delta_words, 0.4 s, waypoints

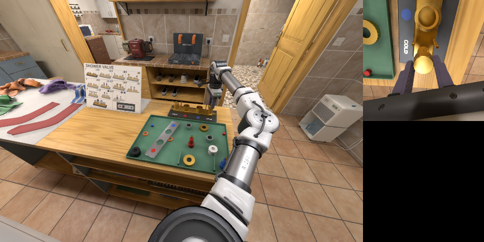R 186 426 625, 1 100 1, -12 -1 99, 34. Base. Camera 1381, 0 67 74, 100 0 0

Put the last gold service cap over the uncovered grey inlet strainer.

R left 1 down 7 away 1 ccw 21 close 34 B500500500
